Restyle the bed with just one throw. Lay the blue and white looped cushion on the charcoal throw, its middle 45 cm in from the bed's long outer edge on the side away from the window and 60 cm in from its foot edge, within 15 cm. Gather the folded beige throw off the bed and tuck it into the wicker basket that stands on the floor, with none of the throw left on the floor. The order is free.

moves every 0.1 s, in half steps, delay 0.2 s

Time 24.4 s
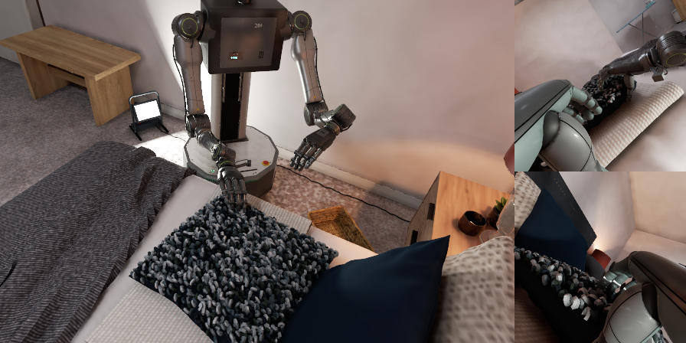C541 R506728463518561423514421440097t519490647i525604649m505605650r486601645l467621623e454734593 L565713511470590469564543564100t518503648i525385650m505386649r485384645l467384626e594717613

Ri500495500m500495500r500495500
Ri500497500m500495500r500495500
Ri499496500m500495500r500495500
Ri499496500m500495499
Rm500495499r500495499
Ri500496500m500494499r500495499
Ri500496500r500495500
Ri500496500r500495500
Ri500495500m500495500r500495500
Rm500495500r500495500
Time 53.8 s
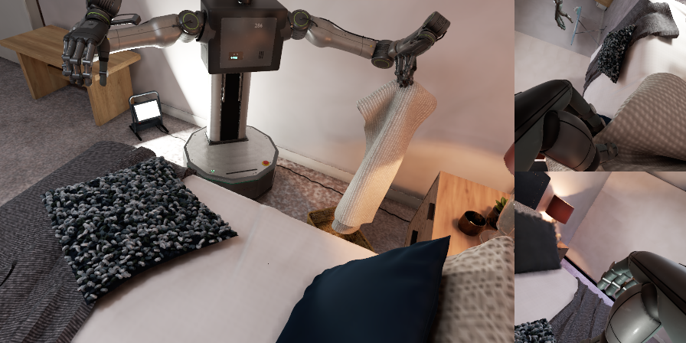C541 R401619469501589454492454411081t518506648i525605649m505605649r486606645l468605630e357638566 L656641556507585447595511530008t524463649i524435650m506438651r486446643l467394630e666651650

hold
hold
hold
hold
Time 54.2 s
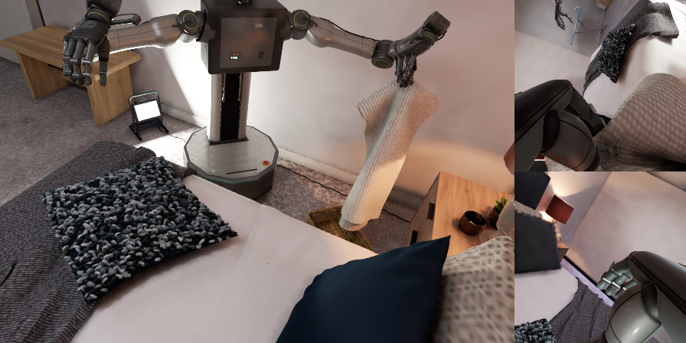C541 R401619469501589454492454411081t518506648i525605649m505605649r486606645l468605630e357638566 L656641556507585447595511530008t524463649i524435650m506438651r486446643l467394630e666651650

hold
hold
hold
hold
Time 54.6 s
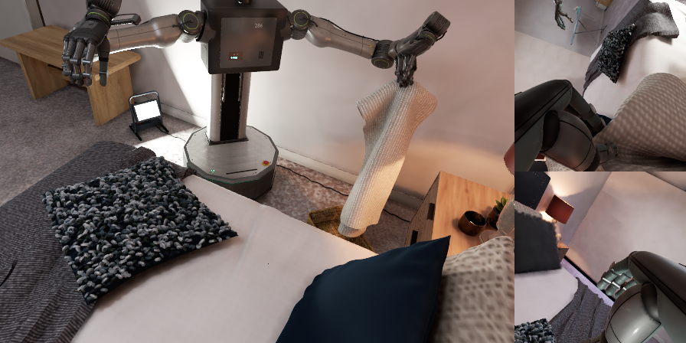C541 R401619469501589454492454411081t518506648i525605649m505605649r486606645l468605630e357638566 L656641556507585447595511530008t524463649i524435650m506438651r486446643l467394630e666651650

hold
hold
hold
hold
